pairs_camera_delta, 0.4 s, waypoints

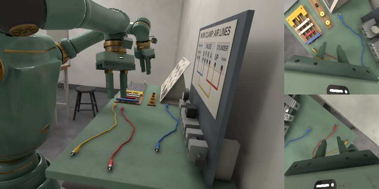R -75 -1 521, 3 100 3, -74 4 -67, 34. L 19 -121 887, 10 86 50, 58 36 -73, 34. Base. Camera 368, 7 -95 -30

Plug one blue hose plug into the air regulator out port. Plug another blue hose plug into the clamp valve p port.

R: position x=+91 y=+88 z=+63 rotation rx=-8.0 ry=+23.3 rz=+0.7 | L: position x=+90 y=+88 z=+98 rotation rx=+6.1 ry=-14.6 rz=-12.2 | base forward=+0 left=+0 turn_left=+0.0
